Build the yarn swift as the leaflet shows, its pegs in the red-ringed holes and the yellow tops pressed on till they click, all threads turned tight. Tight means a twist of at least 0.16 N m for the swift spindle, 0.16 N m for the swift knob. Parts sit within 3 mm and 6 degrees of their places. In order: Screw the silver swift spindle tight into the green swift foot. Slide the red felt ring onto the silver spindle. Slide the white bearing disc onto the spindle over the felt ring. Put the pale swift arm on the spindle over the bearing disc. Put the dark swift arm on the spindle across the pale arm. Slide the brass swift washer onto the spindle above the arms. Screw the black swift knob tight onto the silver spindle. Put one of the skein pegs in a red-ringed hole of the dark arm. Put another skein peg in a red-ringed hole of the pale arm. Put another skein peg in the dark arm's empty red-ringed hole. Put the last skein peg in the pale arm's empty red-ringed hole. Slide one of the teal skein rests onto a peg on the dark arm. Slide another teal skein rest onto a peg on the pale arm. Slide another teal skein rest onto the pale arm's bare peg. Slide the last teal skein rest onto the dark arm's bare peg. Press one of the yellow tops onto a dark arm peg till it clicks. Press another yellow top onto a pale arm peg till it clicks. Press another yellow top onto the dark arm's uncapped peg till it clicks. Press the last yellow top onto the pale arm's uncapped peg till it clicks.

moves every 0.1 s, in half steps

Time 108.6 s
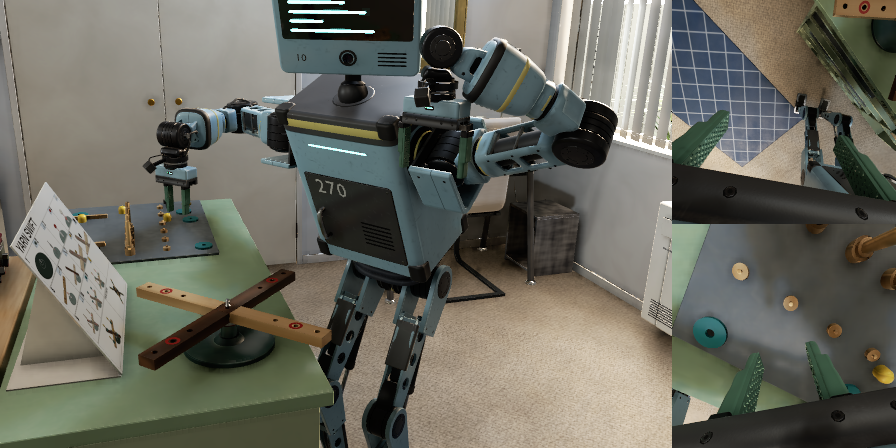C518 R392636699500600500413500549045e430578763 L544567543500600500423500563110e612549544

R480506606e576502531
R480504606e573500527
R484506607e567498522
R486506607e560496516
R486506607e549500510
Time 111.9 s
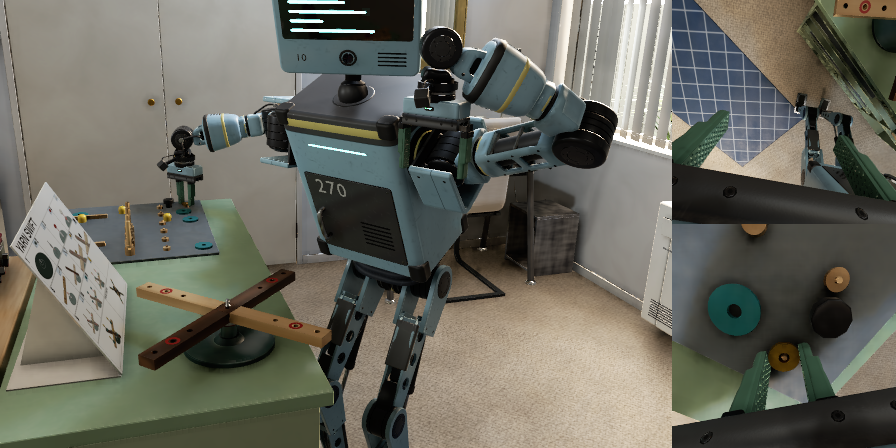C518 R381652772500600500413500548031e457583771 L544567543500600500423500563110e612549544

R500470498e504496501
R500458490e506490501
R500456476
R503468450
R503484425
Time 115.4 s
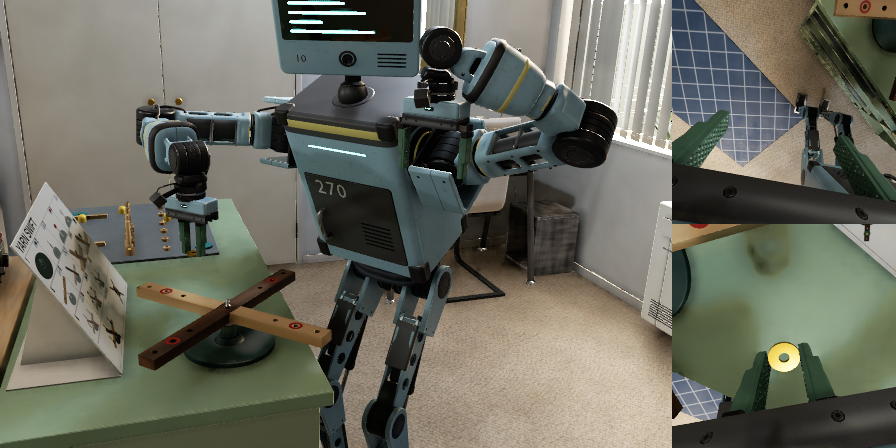C518 R422629598500600501413499549031e388569666 L544567543500600500423500563110e612549545

R549490403e537494401
R551492403e543498406
R553490404e550496407
R555490406e558496411
R557490406498500500500e563496415
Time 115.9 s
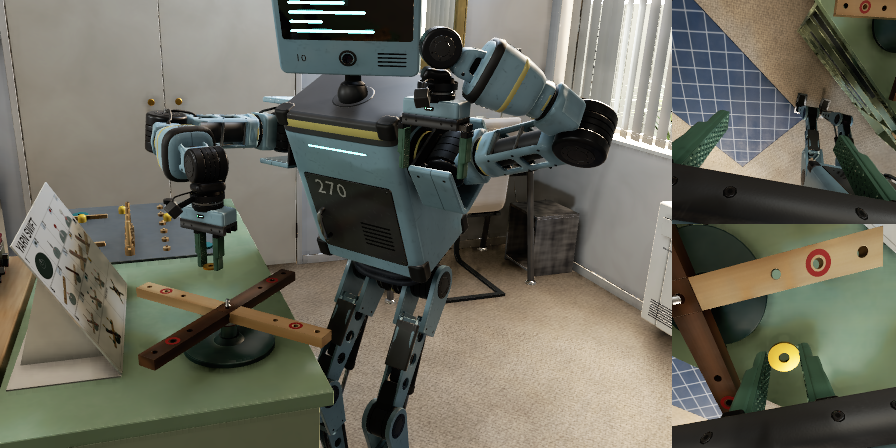C518 R437626569500600501413500549031e401568640 L544567543500600500423500563110e612549545

R556492408
R553494414
R548492423
R536498441
R526506458
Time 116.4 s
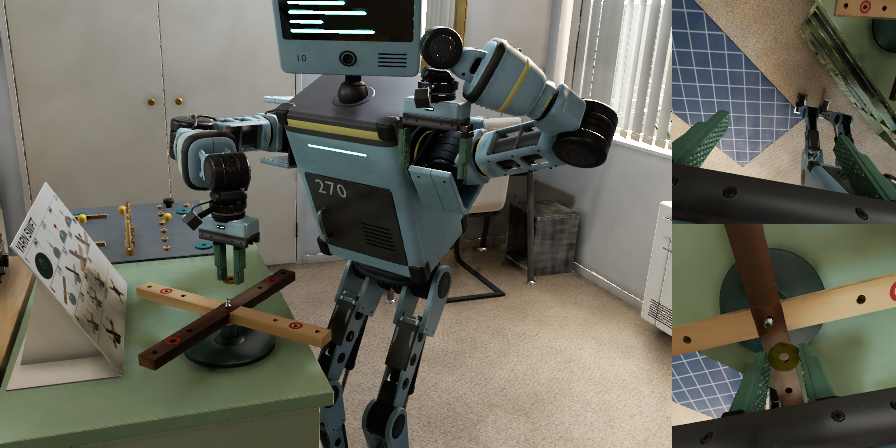C518 R450625549500600500413500549031e419568621 L544567543500600500423500563110e612549545

R514514476
R504518490
R500514500
hold
hold
hold
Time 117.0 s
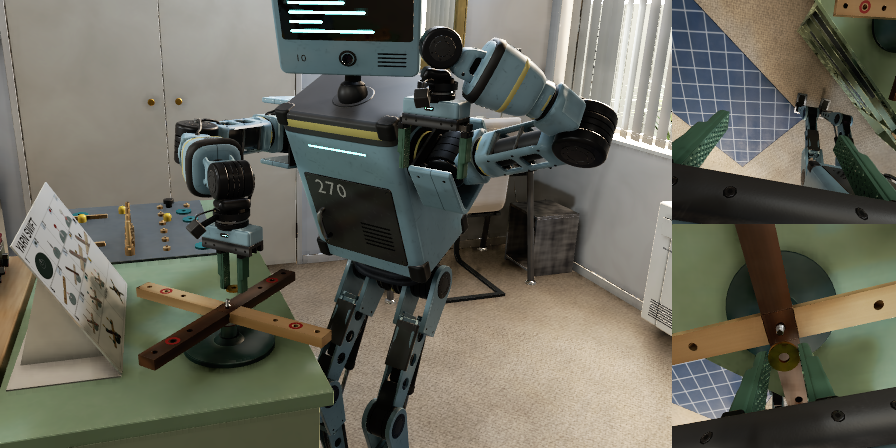C518 R451628547500600500413500549031e423570619 L544567543500600500423500563110e612549545

R495500493
R492500486
R489504480
R489506480
R493510485
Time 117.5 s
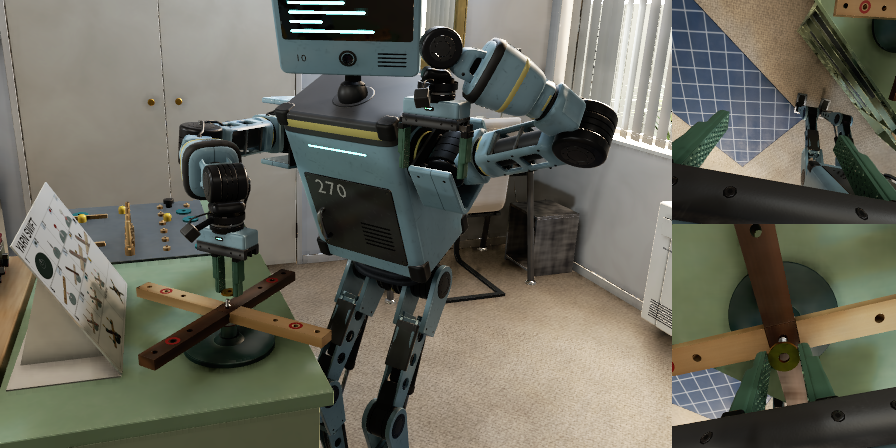C518 R449629544500600500413500549031e425571617 L544567543500600500423500563110e612549545

R495512493
R498514498
R498516498
R500518498
R500516500
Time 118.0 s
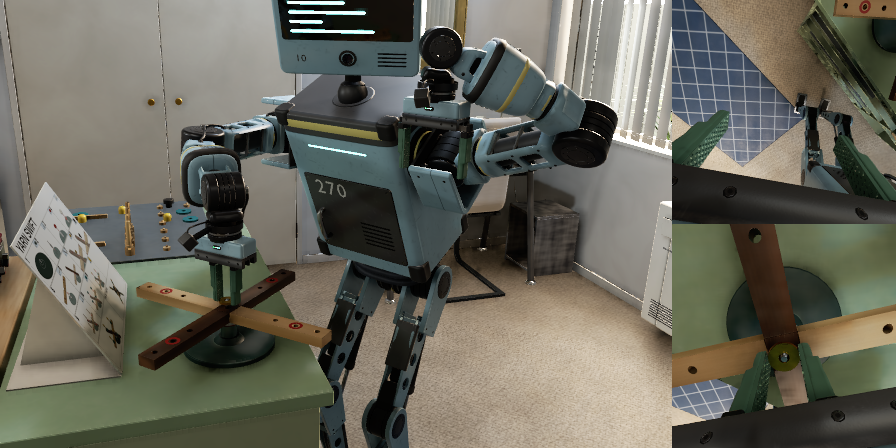C518 R448632542500600500413500549031e426573616 L544567543500600500423500563110e612549545

R502512502
R502508502
R500506500
R500506500
R500504500
